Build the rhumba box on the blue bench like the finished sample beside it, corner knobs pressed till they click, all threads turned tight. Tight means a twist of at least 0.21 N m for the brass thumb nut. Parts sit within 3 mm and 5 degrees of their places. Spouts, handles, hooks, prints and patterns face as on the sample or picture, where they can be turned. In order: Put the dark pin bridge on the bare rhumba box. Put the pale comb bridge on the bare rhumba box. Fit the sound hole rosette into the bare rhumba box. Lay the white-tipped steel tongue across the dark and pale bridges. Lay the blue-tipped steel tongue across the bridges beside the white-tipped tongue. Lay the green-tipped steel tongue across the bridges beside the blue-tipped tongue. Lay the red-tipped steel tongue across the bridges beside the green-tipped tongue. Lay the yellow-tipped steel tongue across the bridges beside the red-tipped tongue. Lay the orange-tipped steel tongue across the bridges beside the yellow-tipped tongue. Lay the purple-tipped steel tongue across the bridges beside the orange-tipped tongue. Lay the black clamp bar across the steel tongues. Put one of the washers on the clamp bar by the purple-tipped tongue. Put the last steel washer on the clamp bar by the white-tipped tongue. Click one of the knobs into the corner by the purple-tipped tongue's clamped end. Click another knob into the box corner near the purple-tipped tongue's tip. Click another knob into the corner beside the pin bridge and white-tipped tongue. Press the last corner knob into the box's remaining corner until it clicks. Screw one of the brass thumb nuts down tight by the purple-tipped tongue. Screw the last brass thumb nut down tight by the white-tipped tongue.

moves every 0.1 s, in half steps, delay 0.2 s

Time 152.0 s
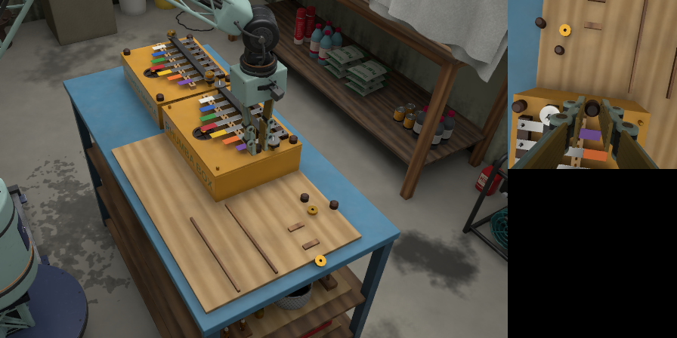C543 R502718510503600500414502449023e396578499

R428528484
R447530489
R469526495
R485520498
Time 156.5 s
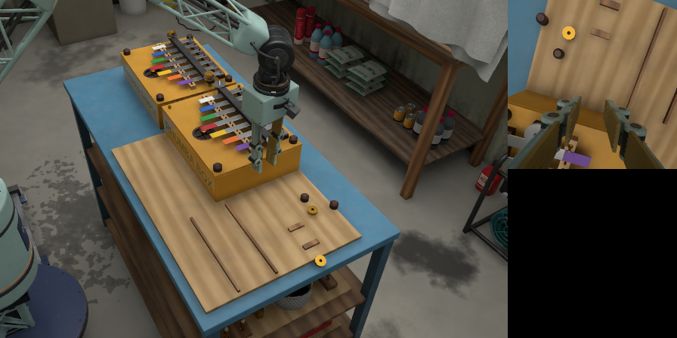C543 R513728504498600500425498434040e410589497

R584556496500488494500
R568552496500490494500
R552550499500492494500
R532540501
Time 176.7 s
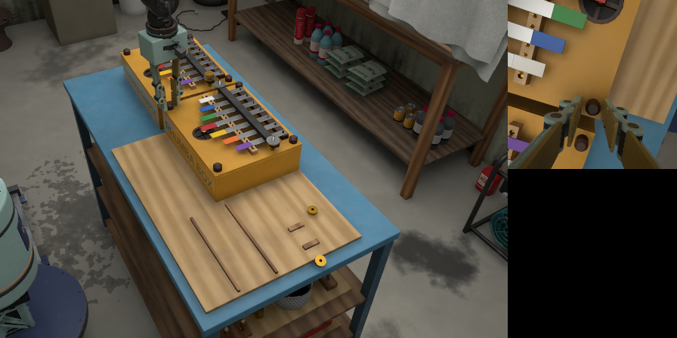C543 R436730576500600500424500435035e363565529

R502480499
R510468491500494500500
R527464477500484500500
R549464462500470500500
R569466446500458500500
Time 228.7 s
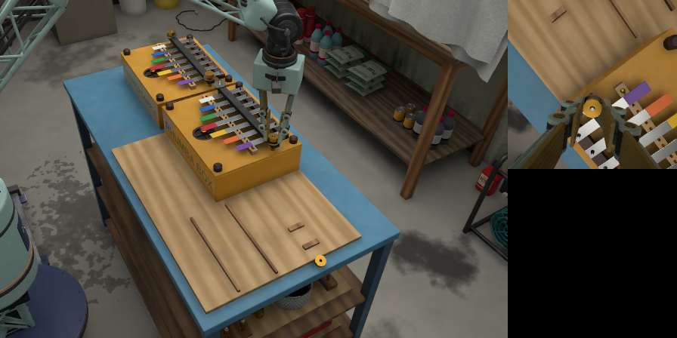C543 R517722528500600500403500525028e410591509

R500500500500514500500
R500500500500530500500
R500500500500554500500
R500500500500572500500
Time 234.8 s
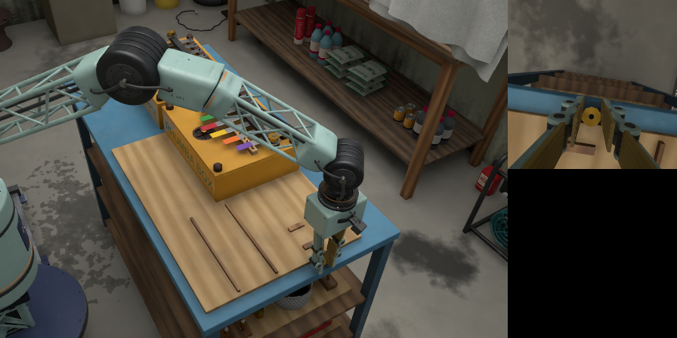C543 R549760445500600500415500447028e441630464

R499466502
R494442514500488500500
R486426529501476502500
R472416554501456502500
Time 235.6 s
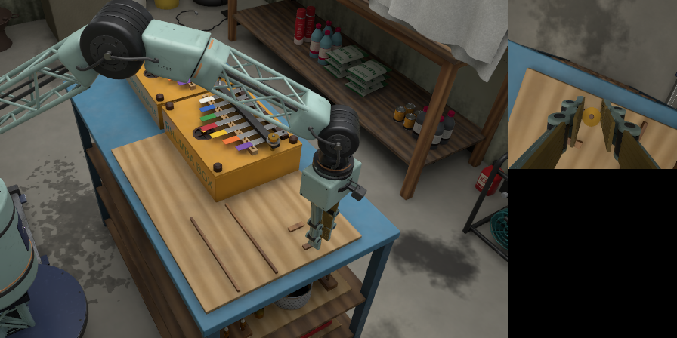C543 R544742455501600500435501424028e433616471

R451448600501418504500
R450454598501418504500
R450458598501416504500
R452460598501418504500
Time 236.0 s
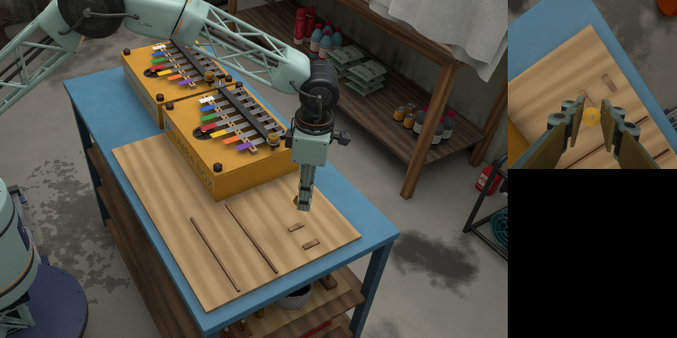C543 R535729475502600499487499401028e423602482

R452464598501418504500
R452466598501418504500
R452470598503416503500
R453472600501416504500
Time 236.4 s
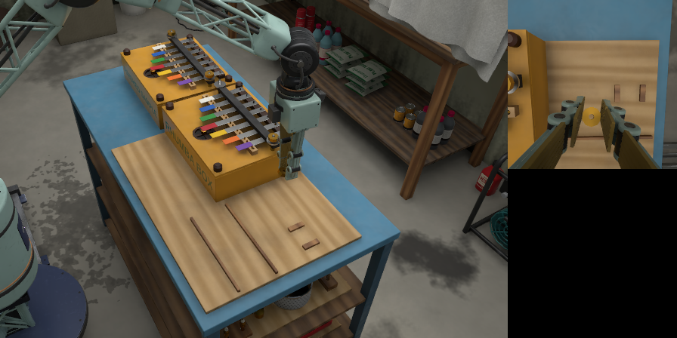C543 R524721495502600499544498410028e413592493

R453474600501418504500
R453476600501418504500
R454476597503418503500
R452478598503418503500
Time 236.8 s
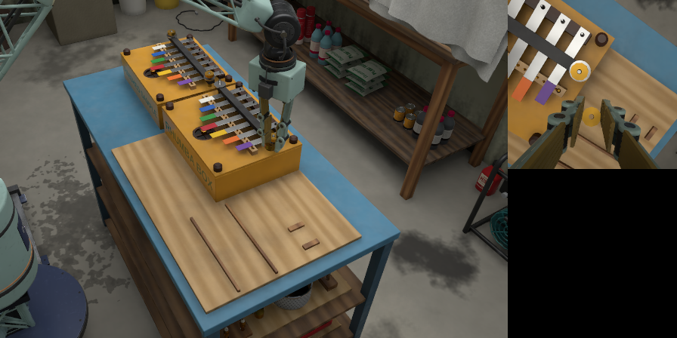C543 R514715515501600499587498451028e405586502

R452482598501418502500
R452482598501418502500
R452484598501418502500
R452486598503418503500
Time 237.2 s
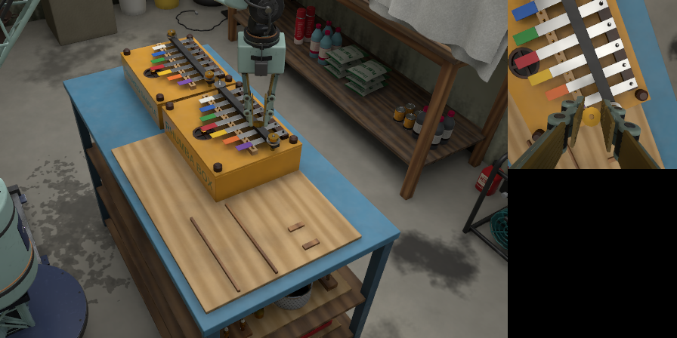C543 R505710535501600499600499508028e397581511

R452486598503418503500
R454490597502418501500
R454494597502418501500
R452496598502418501500
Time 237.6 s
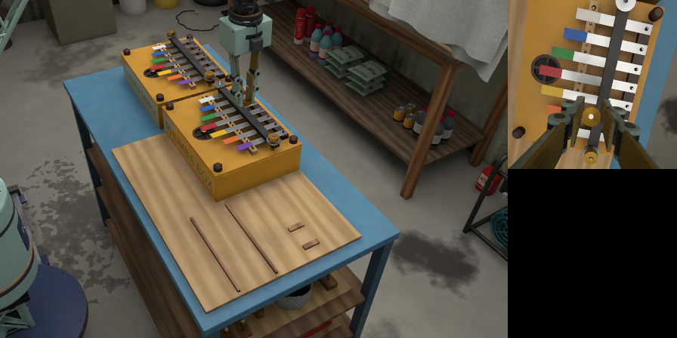C543 R495707555501600499578500562028e391578520

R451500596501418502500
R451504596501420502500
R455508595502422501500
R459514585503428503500
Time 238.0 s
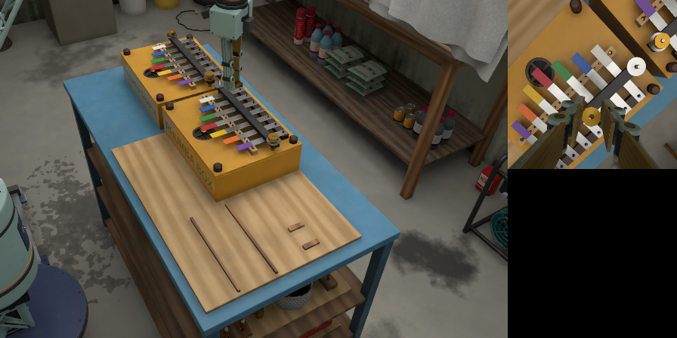C543 R486707573501600499537501593028e386577529

R465520571503438503500
R474530554502454501500
R482534539502468501500
R490530522502482501500
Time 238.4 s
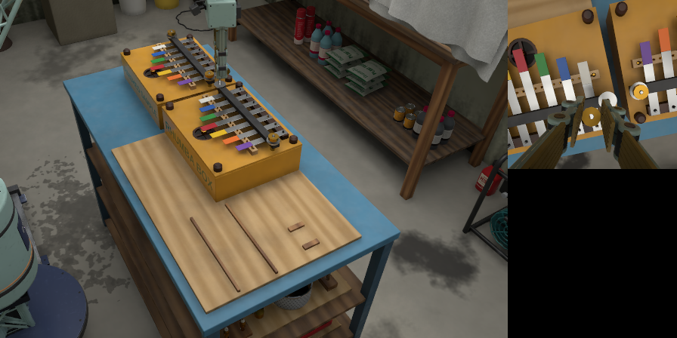C543 R476709593500600499479501598028e383578538

R497520509
R500508500
R499502498502500499500
R499500498
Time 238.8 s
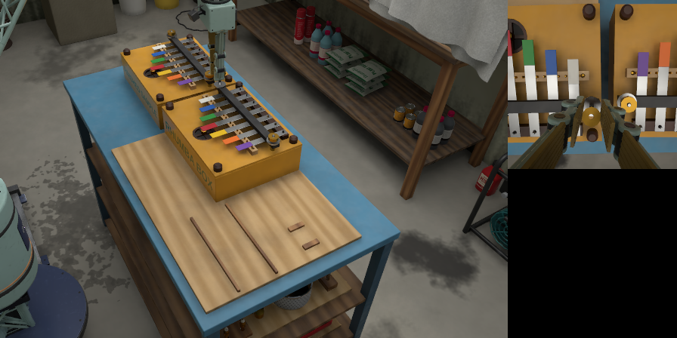C543 R473715599500600499464501593028e384580542

hold
hold
R500500500497500505500
R501500502495500512500
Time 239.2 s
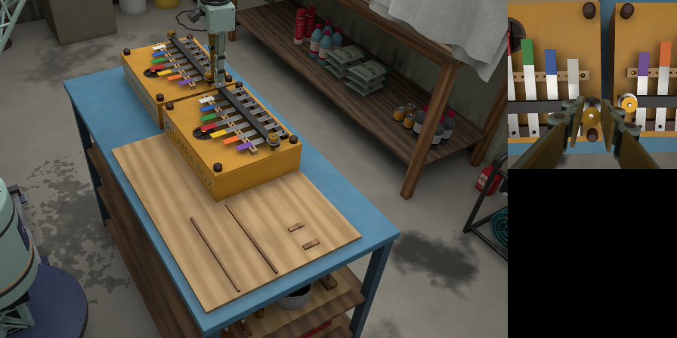C543 R474716598500600500464500593028e384580541

R502502501492500523500
R502502501488500531500
R504502501488500535500
R502504501487500533500
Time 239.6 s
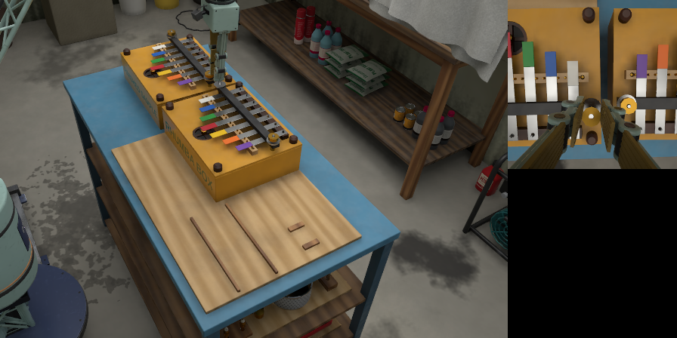C543 R473715599493600497464500593028e388584543

R502504499490500528500
R500502500491500519500
R500500500495500512500
hold
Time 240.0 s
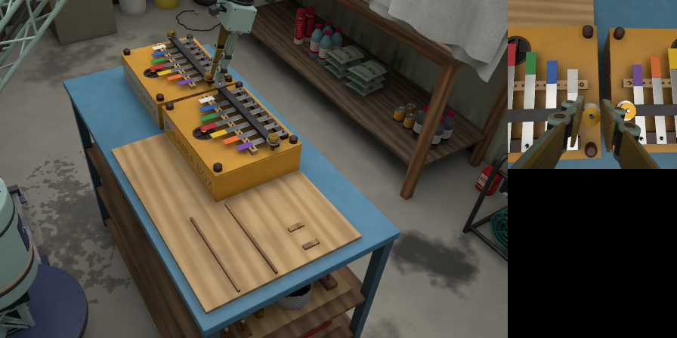C543 R474716599472595489464500593028e402598550

hold
hold
R499502498
R499504496
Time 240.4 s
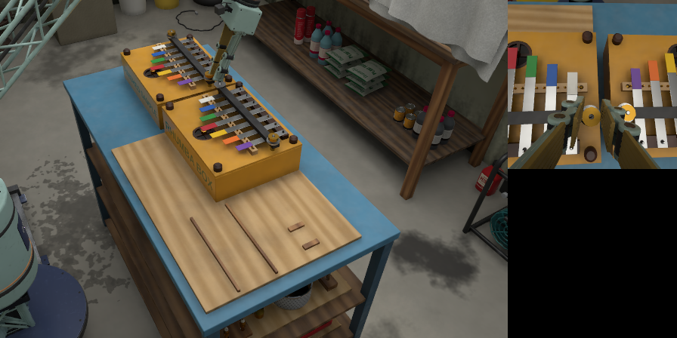C543 R474716599467593487464500593028e406602552

R499504496
hold
hold
R500504500
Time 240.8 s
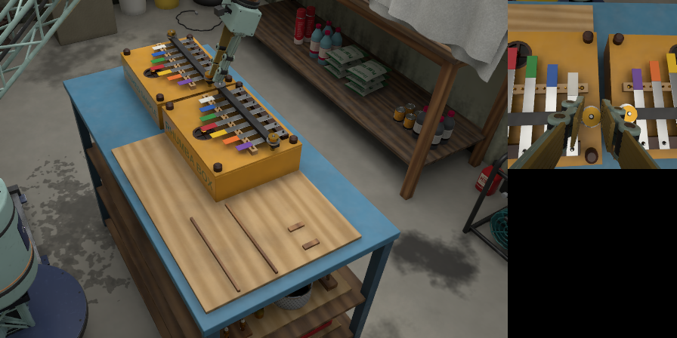C543 R474717598467593487464500593028e406602551

R500508500
R500510500
R500508500
R500508500
R500508500
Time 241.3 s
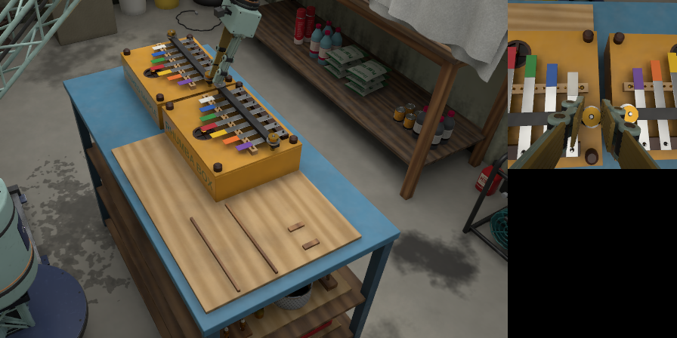C543 R474718598467593487464500593028e406602551

R500508500
R500508500
hold
hold
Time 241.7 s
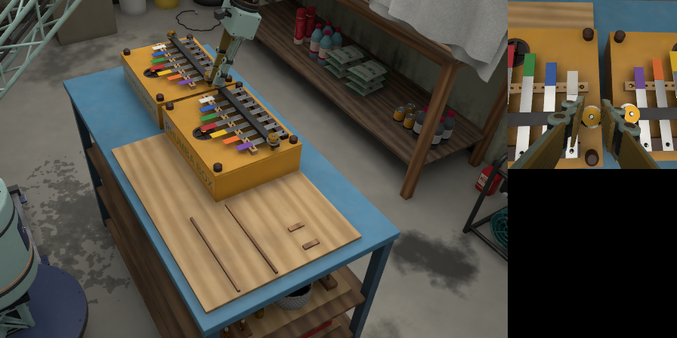C543 R474720598467593487464500593028e406603552

R500500500
hold
R500500500499500498511
hold
hold
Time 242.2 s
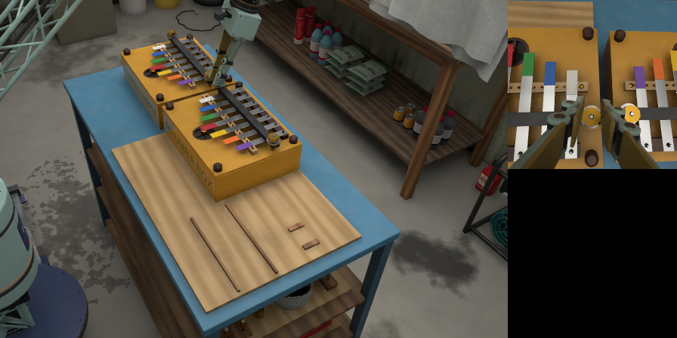C543 R474720598467593487464500593028e406603552

hold
hold
R500500500503500495500
R502500501505500488500
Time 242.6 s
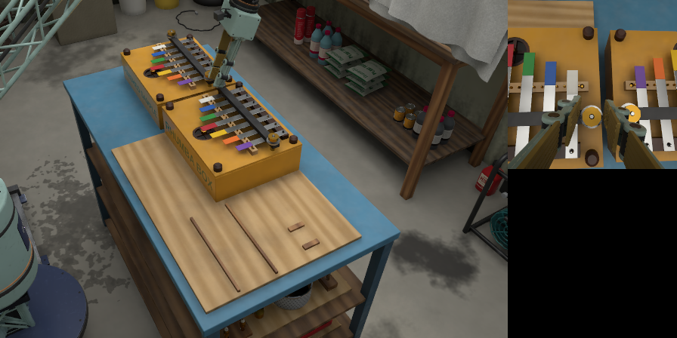C543 R474720598467594487464500593039e406602552

R504498501508500479500
R507500504512500469500
R505498503512500465500
R505496503514500464500
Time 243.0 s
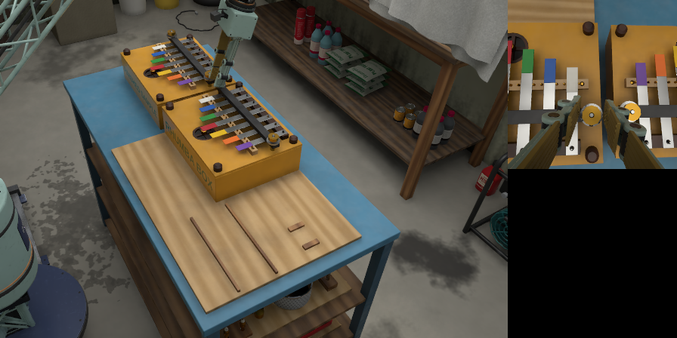C543 R474721599474596490464500593039e402598550

R505496503512500471500
R504496501508500479500
hold
hold
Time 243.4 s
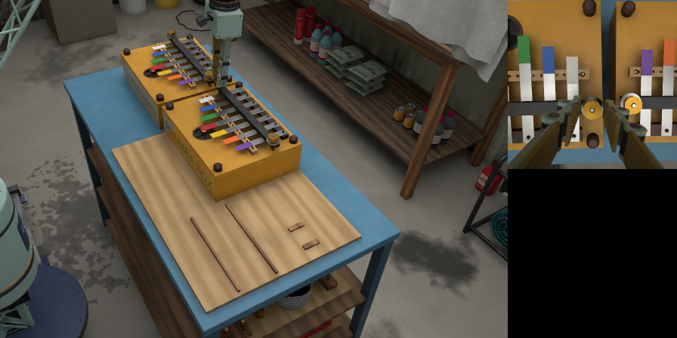C543 R475720599495600498464500593039e389585544

hold
R500500500500500500484
hold
hold
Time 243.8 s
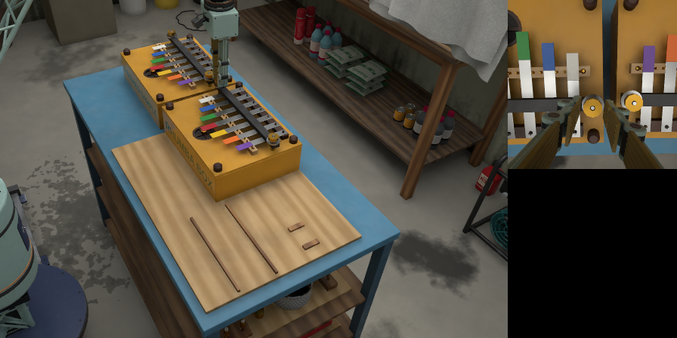C543 R476720599500600500464500593039e387583543

hold
hold
hold
R500500500500500500493
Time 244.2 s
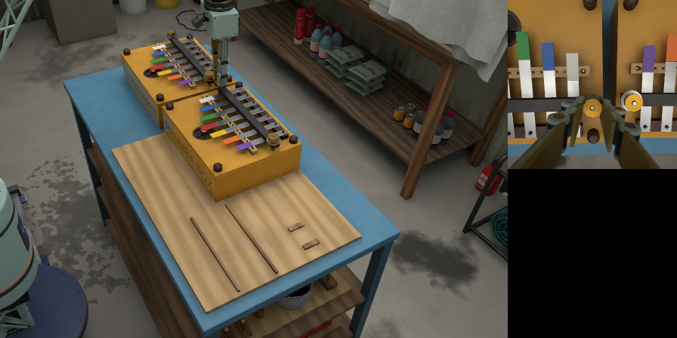C543 R476720599500600500464500593028e387583543

R500500500500500500504
hold
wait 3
R500504500500516500500
R501508502500534500500
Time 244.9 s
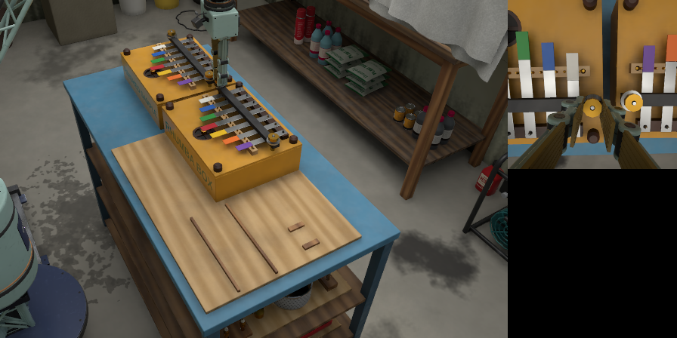C543 R476720599500600500464500593028e387583543

R501508502500556500500
R501508502500574500500
R501508502500584500500
R501508502500584500500
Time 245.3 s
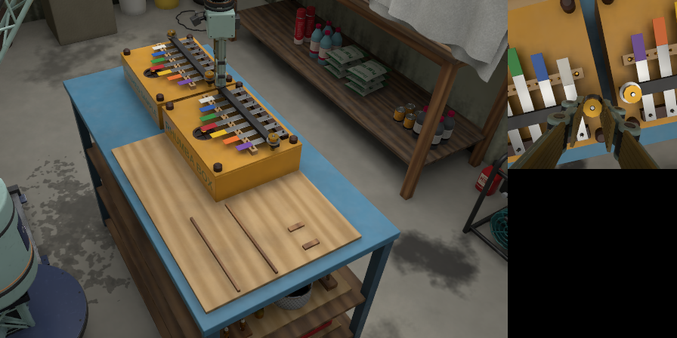C543 R476720599500600500492500600028e387583543

R501508502500584500500
R501508502500586500500
R501508504499586498500
R501508504499586498500
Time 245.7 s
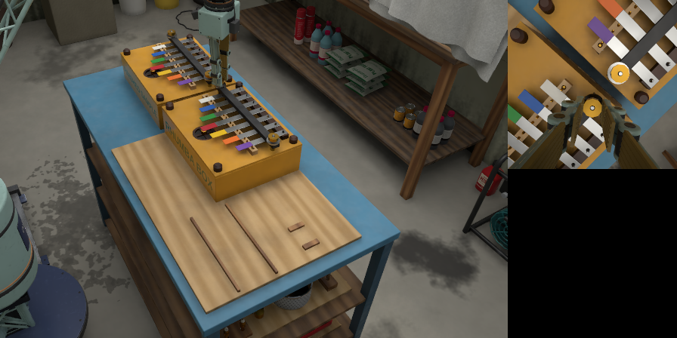C543 R476720599500600500549500587028e387583543

R501508504500584500500
R503508503502584499500
R503508503502584499500
R503508503502586499500
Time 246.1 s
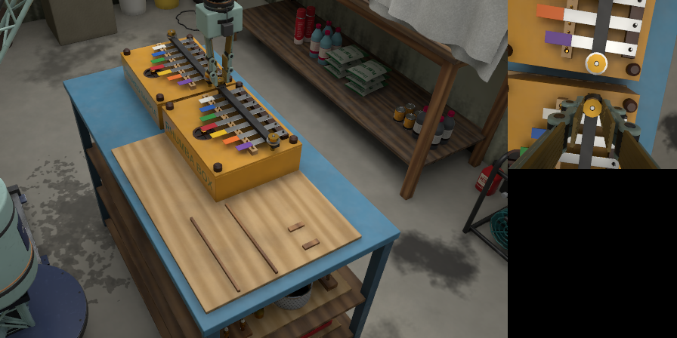C543 R476721599500600499590501544028e387583543

R504508505501586498500
R504508505501586498500
R504508505501584498500
R504508505501584498500
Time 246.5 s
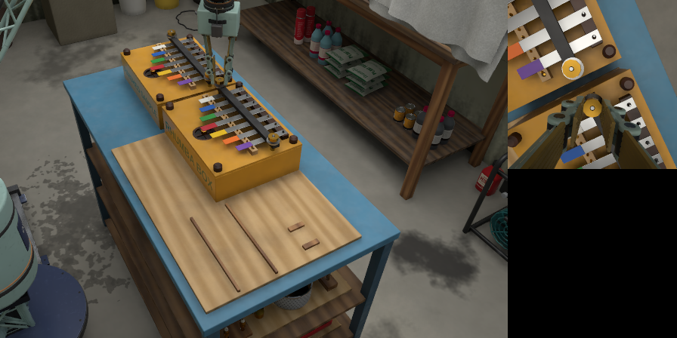C543 R475721599499600499599500485028e387583543

R504508505499584498500
R506508505499586498500
R506508505499586498500
R506508505499584498500
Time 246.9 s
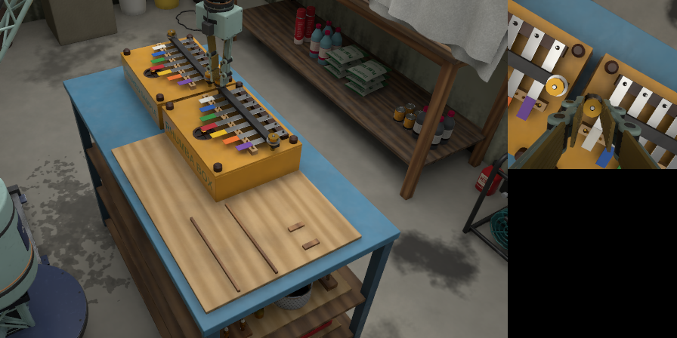C543 R475721599499600500573500432028e387583543

R506506505499584498500
R505506503499586498500
R505506503499586498500
R505506503499584498500
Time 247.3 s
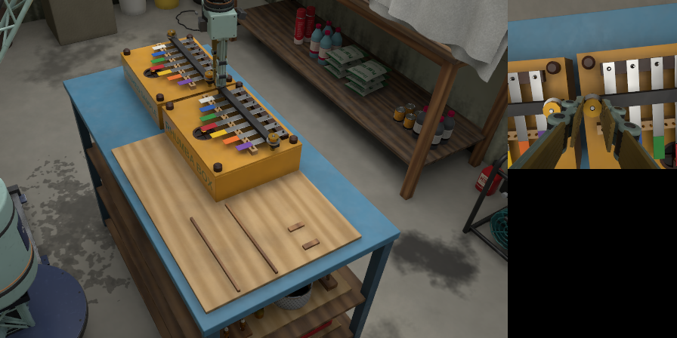C543 R475721599499600500521500402028e387583543

R505506503498584499500
R505506503498584499500
R505506503499586498500
R504506501500586500500
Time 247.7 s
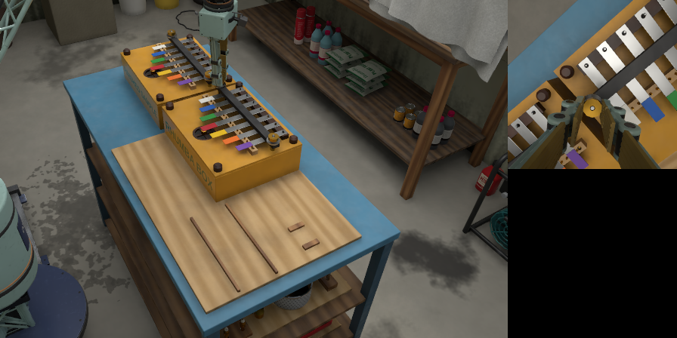C543 R475721599500600500462500407028e387583543

R504506501500584500500
R504506501499584498500
R504506501500586500500
R504506501500586500500
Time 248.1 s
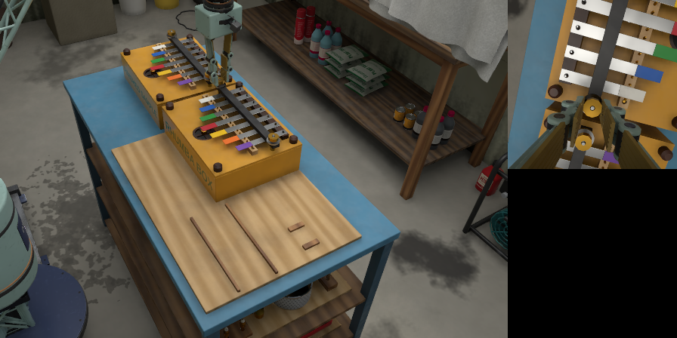C543 R475721599500600500417500445028e387583543

R504506501500584500500
R504506501500584500500
R504506499500586500500
R504506499500578500500
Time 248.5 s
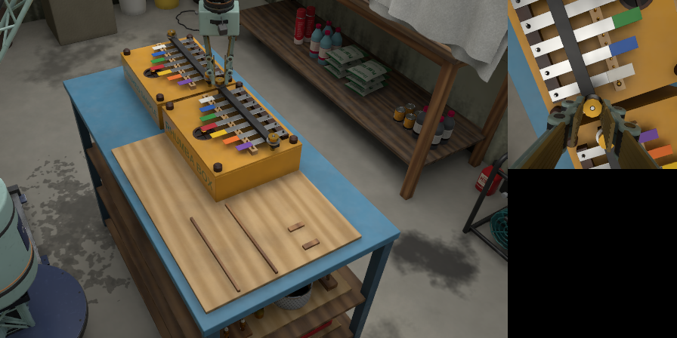C543 R476721599500600500400500502028e387583543

R502506499500562500500
R502506501500542500500
hold
R502506499500506500500
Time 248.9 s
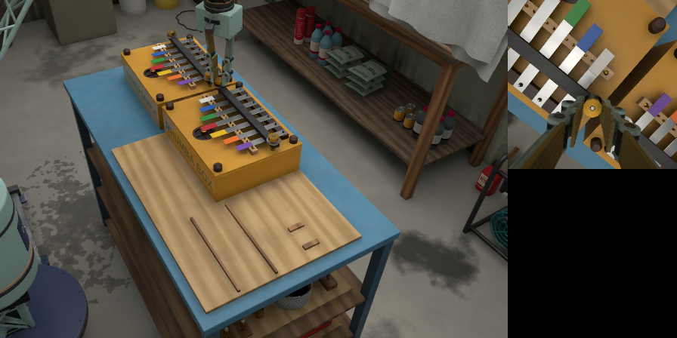C543 R476721599500600500413500550028e387583543

hold
hold
R502506499500500500511
hold
hold
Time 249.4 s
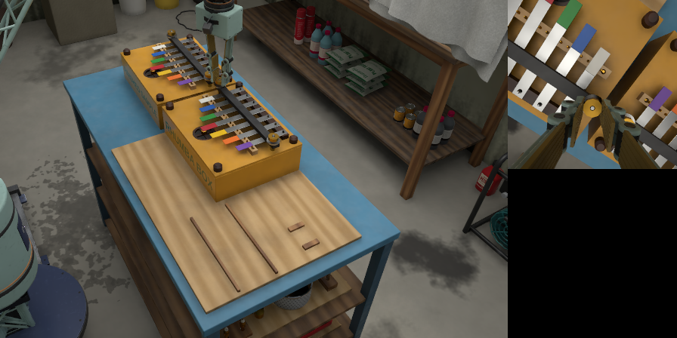C543 R476721599500600500416500554028e387583543

hold
hold
hold
R501498502500494500500
R501494502500480500500
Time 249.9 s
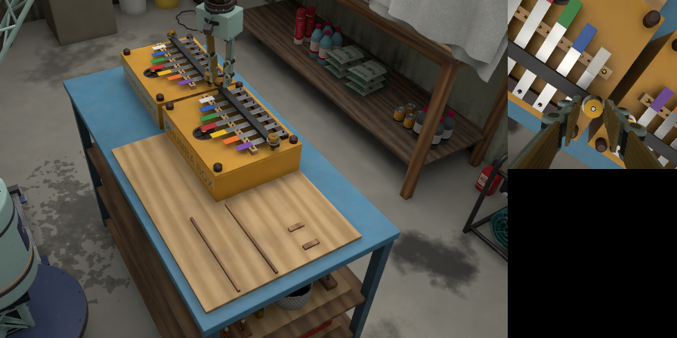C543 R476721599500600500416500554039e387583543

R501494502500460500500
R500496500500438500500
R500498500500424500500
R500500500500418500500
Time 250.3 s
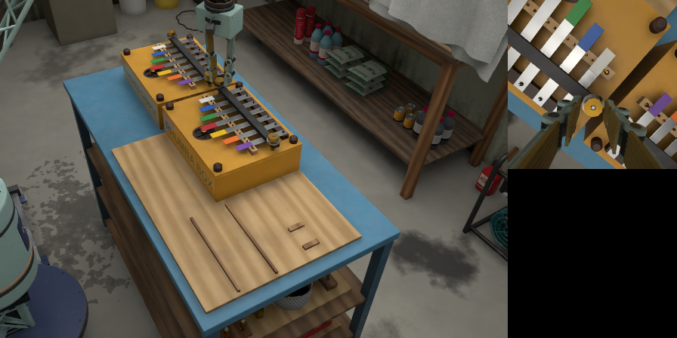C543 R476721599500600500409500542039e387583543

R500500500500416500500
R500500500500416500500
R500500500500416500500
R500500500500416500500
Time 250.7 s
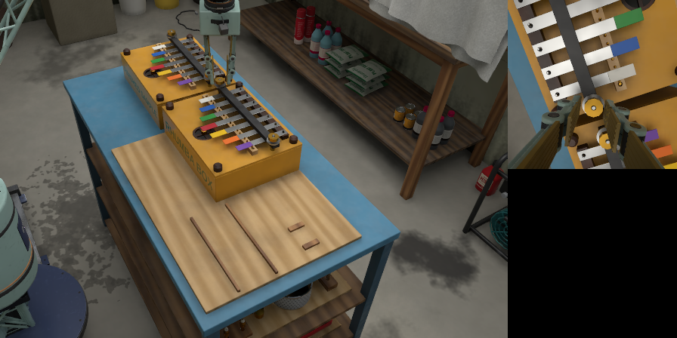C543 R476721599500600500401500486039e387583543

R500500500500416500500
R500500500500418500500
R500500500500418500500
R500500500500416500500
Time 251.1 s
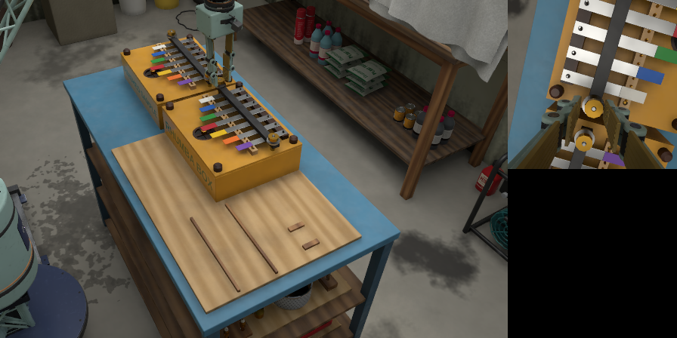C543 R476720599500600500427500432039e387583543

R500500500500416500500
R500500500500416500500
R500502500500416500500
R500500500500418500500
